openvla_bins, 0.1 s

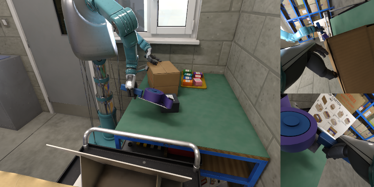R -42 26 906, 10 88 47, -27 48 -83, 0, tips 34 69 103, 19 34 93, 6 36 68. L 138 -246 1206, 79 60 -17, 46 -39 80, 71, tips 14 -4 125, 21 -90 125, 4 -90 125. Base. Camera 1409, -3 -87 -49

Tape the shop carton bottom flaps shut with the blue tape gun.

128 128 128 128 128 128 0 128 128 128 128 128 128 128 128 128 129 130 125 128 128 128 192 128 128 128 128 128 128 128 128 128 129 132 128
